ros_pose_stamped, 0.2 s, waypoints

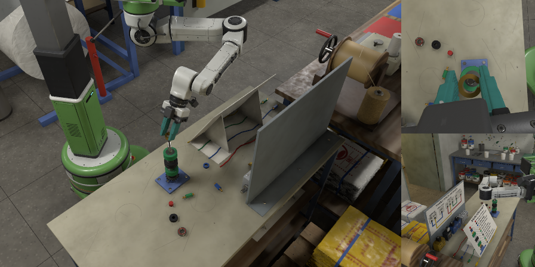R 509 -374 286, -24 -45 -86, -88 47 0, 32. Base. Camera 794 -1254 1231, -12 69 -72, 98 18 0
pose: {position: {x: 0.5090, y: -0.3741, z: 0.2861}, orientation: {x: 0.497, y: -0.826, z: 0.136, w: 0.226}}
gripper: {position: 0.0316}
base: {forward: 0.0000, left: 0.0000, turn_left: 0.000}

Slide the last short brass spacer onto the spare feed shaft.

pose: {position: {x: 0.5086, y: -0.3743, z: 0.2842}, orientation: {x: 0.496, y: -0.827, z: 0.135, w: 0.228}}
gripper: {position: 0.0000}
